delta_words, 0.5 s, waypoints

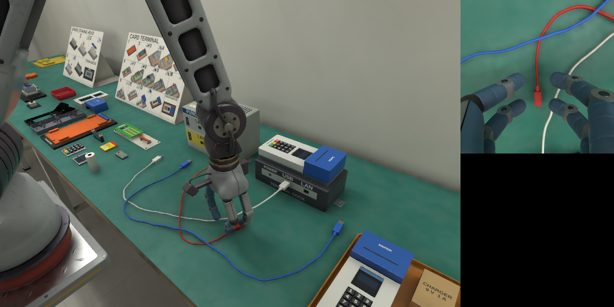R -32 474 457, 0 100 0, -55 0 83, 29, tips 18 -22 147, 18 23 146, -18 22 147, -18 -23 147. Base. Camera 525, -3 55 83, 100 6 0

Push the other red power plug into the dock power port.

R right 8 down 34 away 4 tipnear 1 ccw 1 tipleft 1 close 7t500504500i500497500m500498500r500503500 B500500500
